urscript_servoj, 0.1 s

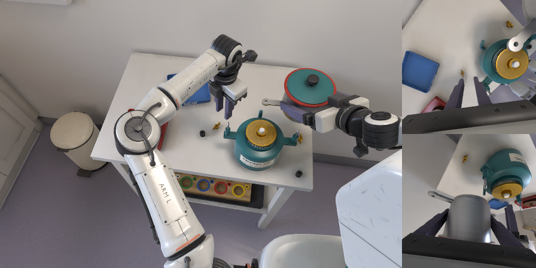R joints 128 22 -120 115 -124 44 -90, 549 21 232, 71 37 -59, -45 89 1, 114. L joints 110 35 -111 75 -72 86 -8, 554 245 141, 0 -1 -100, -69 -73 0, 30. Torso joints 354. Base. Camera 49 233 890, 48 9 -87, 10 -99 -5
servoj([2.2371, 0.3843, -2.0920, 2.0142, -2.1608, 0.7708, -1.5663]) # right
rq_move(27) # right
servoj([1.9264, 0.6190, -1.9351, 1.3067, -1.2497, 1.5010, -0.1348]) # left
rq_move(196) # left
set_torso([0.354])
set_base([0.000, 0.000, 0.0000])

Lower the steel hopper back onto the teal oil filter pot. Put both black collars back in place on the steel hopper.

servoj([2.2295, 0.2344, -2.0294, 1.9948, -2.1405, 0.8420, -1.4572]) # right
rq_move(47) # right
servoj([1.8541, 0.7129, -1.9504, 1.3634, -1.3208, 1.4316, -0.4374]) # left
set_torso([0.355])
set_base([0.000, 0.000, -0.0002])
